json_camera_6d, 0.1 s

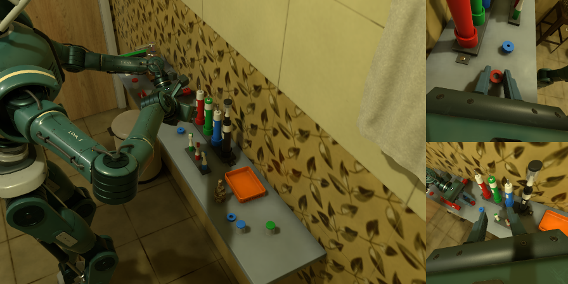R -78 -91 1256, 32 1 95, 90 30 -31, 40. L -138 -93 1571, 36 93 -6, -88 32 -36, 25. Camera 1003, 0 -74 -67
{"right": {"position": [-0.078, -0.091, 1.256], "rotation": [0.288, -0.954, -0.088, 0.903, 0.301, -0.307], "gripper": 0.040}, "left": {"position": [-0.138, -0.093, 1.571], "rotation": [0.312, -0.180, -0.933, -0.878, 0.322, -0.356], "gripper": 0.025}}

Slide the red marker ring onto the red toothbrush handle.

{"right": {"position": [-0.078, -0.091, 1.256], "rotation": [0.287, -0.954, -0.088, 0.903, 0.301, -0.307], "gripper": 0.040}, "left": {"position": [-0.138, -0.104, 1.561], "rotation": [0.313, -0.181, -0.932, -0.877, 0.322, -0.357], "gripper": 0.000}}
